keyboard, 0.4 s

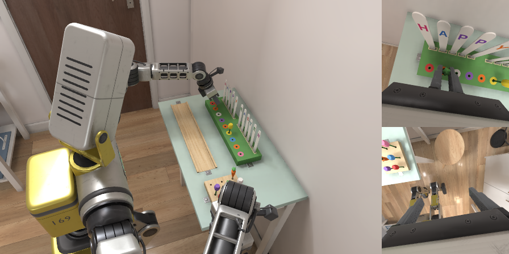R 92 686 268, 0 100 0, 37 0 -93, 110. L 128 861 1004, 43 89 14, 30 1 -95, 15. Base. Camera 947, 1 72 69, 100 -1 0

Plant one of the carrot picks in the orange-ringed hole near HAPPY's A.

L> f9 x15
